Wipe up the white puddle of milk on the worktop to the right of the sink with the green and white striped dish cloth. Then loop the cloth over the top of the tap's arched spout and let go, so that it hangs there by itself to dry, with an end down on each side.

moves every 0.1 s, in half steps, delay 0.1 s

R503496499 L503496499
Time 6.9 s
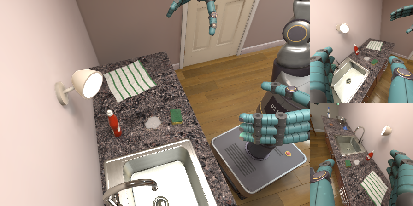C554 R541649487457540419412460527202t500381732i537616735m500616735r463616735e653547509 L578639344420534550558517580202t500620732i537383734m500383734r463383734e731546341

R500502500499500497500t500506500i500494500m500494500r500494500
R494512504501502494500t500511500i500489500m500489500r500489500
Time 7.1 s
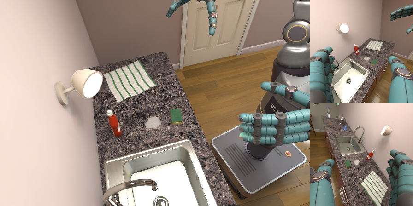C554 R541649487457540419412460527202t500381732i537616735m500616735r463616735e653547509 L578639344420534550558517580202t500620732i537383734m500383734r463383734e731546341

R484532510500506487500t500511500i500489500m500489500r500489500 L504498500
R471554517500510478500t500509499i500489499m500489499r500489499
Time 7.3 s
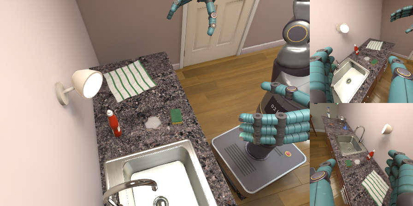C554 R540651488457541420411463528190t500389733i537607735m500607735r463607735e652547510 L578639344420534550558517580202t500620732i537383734m500383734r463383734e731546341

R462574523499512470500t500507499i500489499m500489499r500489499
R454584524501514467500t500506500i500489500m500489500r500489500
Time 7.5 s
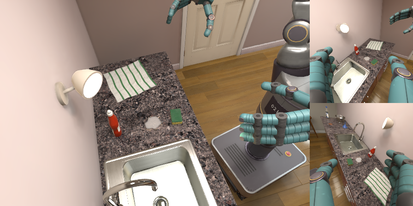C554 R536657489459545421409471531178t500394732i537601735m500601735r463601735e648549512 L578639344420534550557517580202t500620732i537383734m500383734r463383734e731546341

R453588523502516465500t500507500i500488500m500488500r500488500
R454590520504518464500t500508500i500487500m500487500r500487500
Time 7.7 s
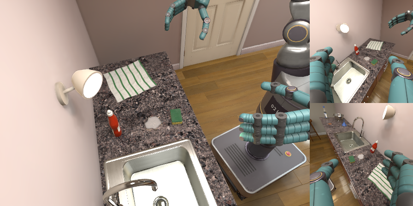C554 R531666492461549422408483535168t500398732i537594734m500594734r463594734e642552517 L578639345420534550557517580202t500620732i537383734m500383734r463383734e731546341

R458592517508518466500t500508500i500488500m500488500r500488500
R457594514510518467500t500509499i500488500m500488500r500488500
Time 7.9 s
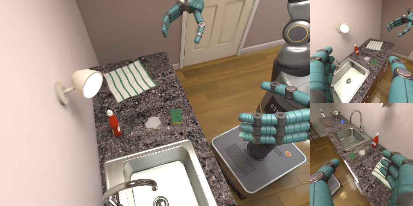C554 R526676494464554424408495540154t500403732i537585734m500585734r463585734e635556520 L578639345420534550557517580202t500620732i537383734m500383734r463383734e731546341

R455596514512520468500t500509499i500487500m500487500r500487500
R455598514513520469500t500510500i500488500m500488500r500488500
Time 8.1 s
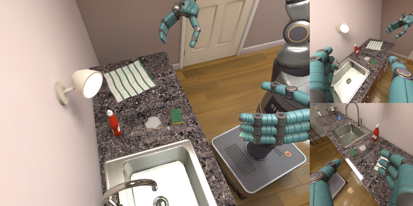C554 R522686496468560427410505544142t500408732i537579734m500579734r463579734e628560523 L578639345420534550557517580202t500620732i537383734m500383734r463383734e731546341

R454598511517520470500t500510500i500488500m500488500r500488500
R456598507519520471500t500511500i500488500m500488500r500488500
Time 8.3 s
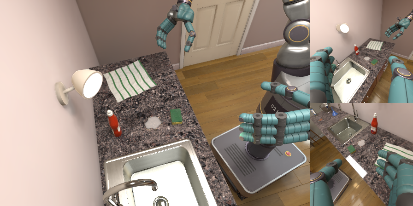C554 R517697497471566431414514550129t500413732i537571734m500571734r463571734e622565525 L578639345420534550557517580202t500620732i537383734m500383734r463383734e731546341

R455596505522520473500t500512500i500488500m500488500r500488500
R454596506524522474500t500512500i500488500m500488500r500488500
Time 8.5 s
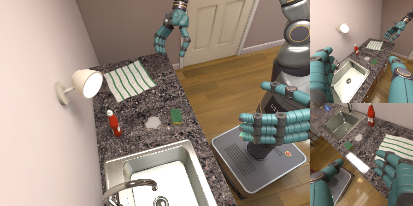C554 R513707498475573436419521556116t500419732i537564734m500564734r463564734e615569525 L578639345420534550557517580202t500620732i537383734m500383734r463383734e731546341

R449594504525522477500t500512500i500488500m500488500r500488500
R447592503528522480500t500511500i500488500m500488500r500488500
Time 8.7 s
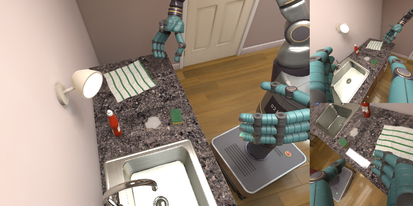C554 R509715499477578441424524560105t500424732i537558734m500558734r463558734e608573524 L578639345420534550557517580202t500620732i537383734m500383734r463383734e731546341

R443588498529522483500t500512500i500488500m500488500r500488500
R441582497532522485500t500512500i500495500m500495500r500495500
